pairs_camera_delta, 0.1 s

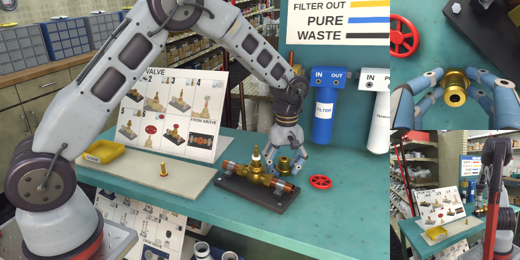R 264 114 878, 8 90 44, -100 9 -1, 34, tips 19 -25 145, 18 25 145, -18 25 145, -18 -25 145. Camera 514, -7 -90 -43

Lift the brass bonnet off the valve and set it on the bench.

position x=-1 y=-9 z=-4 grip=+2 thumb thumb_x=+0 thumb_y=-1 thumb_z=+0 index index_x=+0 index_y=+1 index_z=+0 middle middle_x=+0 middle_y=+1 middle_z=+0 ring ring_x=+0 ring_y=-1 ring_z=+0
